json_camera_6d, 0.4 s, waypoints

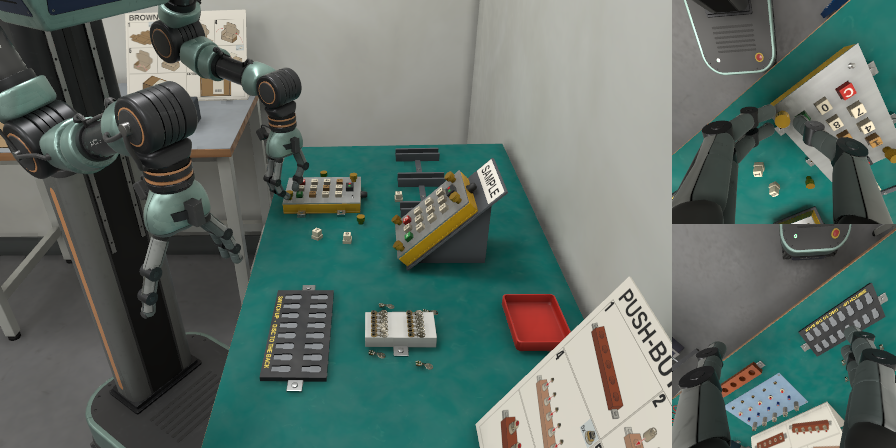R -199 73 791, 4 84 54, 61 -45 66, 126, tips 0 -75 146, 12 74 147, -12 74 147. L -106 -80 1295, 4 84 53, 69 -41 59, 19, tips 0 19 145, 12 -17 147, -12 -18 147. Base. Camera 679, -4 -84 -54
{"right": {"position": [-0.199, 0.073, 0.791], "rotation": [-0.795, -0.298, 0.528, 0.605, -0.448, 0.658], "gripper": 0.126, "thumb": [0.000, -0.075, 0.146], "index": [0.012, 0.074, 0.147], "middle": [-0.012, 0.074, 0.147]}, "left": {"position": [-0.106, -0.080, 1.295], "rotation": [-0.719, -0.343, 0.604, 0.694, -0.411, 0.592], "gripper": 0.019, "thumb": [0.000, 0.019, 0.145], "index": [0.012, -0.017, 0.147], "middle": [-0.012, -0.018, 0.147]}, "base": [0.000, 0.000, 0.000]}

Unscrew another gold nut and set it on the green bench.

{"right": {"position": [-0.199, 0.073, 0.791], "rotation": [-0.795, -0.298, 0.529, 0.605, -0.448, 0.658], "gripper": 0.126, "thumb": [0.000, -0.075, 0.146], "index": [0.012, 0.074, 0.147], "middle": [-0.012, 0.074, 0.147]}, "left": {"position": [-0.104, -0.077, 1.295], "rotation": [-0.001, -0.537, 0.843, 0.999, -0.037, -0.023], "gripper": 0.019, "thumb": [0.000, 0.018, 0.145], "index": [0.012, -0.016, 0.147], "middle": [-0.012, -0.018, 0.147]}, "base": [0.000, 0.000, 0.000]}
